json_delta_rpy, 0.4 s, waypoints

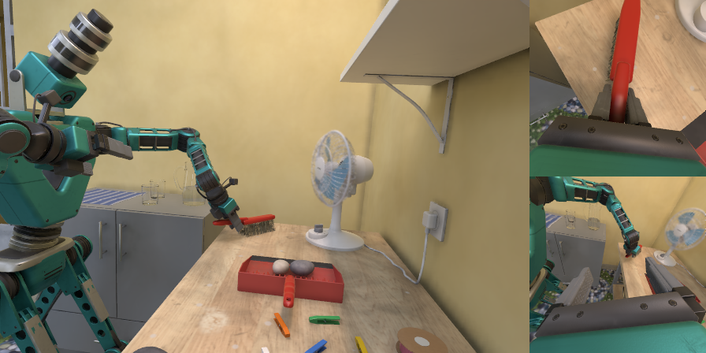R 327 -143 295, 16 95 -27, 91 -4 41, 94. L 532 270 45, 38 44 -81, 76 -65 1, 26. Camera 734 -736 371, -11 98 -14, 99 12 6

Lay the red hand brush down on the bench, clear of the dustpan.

{"right": {"position": {"x": -0.1, "y": -0.3, "z": 0.0}}, "left": {"position": {"x": 0.0, "y": 0.1, "z": -0.7}, "rotation": {"roll": 0.2, "pitch": -0.2, "yaw": -0.1}, "grip": 0.66}}
